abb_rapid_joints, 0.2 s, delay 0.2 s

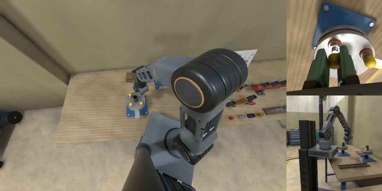R joints -56 20 121 1 39 88, 272 318 1002, -1 0 -100, -53 -85 0, 20. Torso joints 583. Base. Head 22 65. Camera -4 189 1589, 39 16 -91, 37 -93 0
MoveAbsJ [-56.2,20.2,120.7,0.6,39.3,87.7], vmax, fine, tool0;
g_MoveTo 19.9;
Set_torso [583.5];
Set_base [0.0,0.0,0.0];
Set_head [22.0,65.0];

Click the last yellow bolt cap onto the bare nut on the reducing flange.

MoveAbsJ [-56.8,20.5,120.6,0.1,38.9,88.4], vmax, fine, tool0;
g_MoveTo 0.1;
